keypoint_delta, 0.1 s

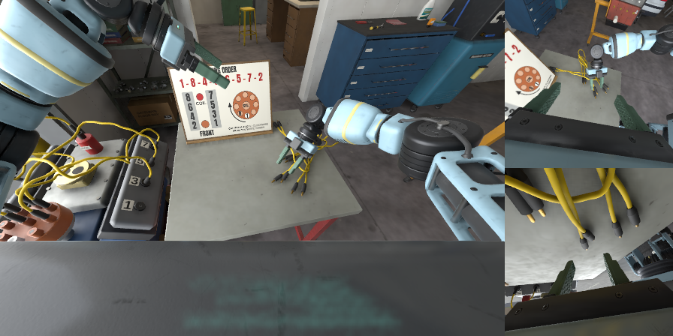R 128 503 404, -48 78 -40, 63 -1 -78, 53. L -79 174 429, 74 64 21, 27 0 -96, 100. Base. Head 0 52. Camera 1416, 0 79 62, 100 0 0

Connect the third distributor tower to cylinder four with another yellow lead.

R485520495519503483485504524 L500500500 B500500500
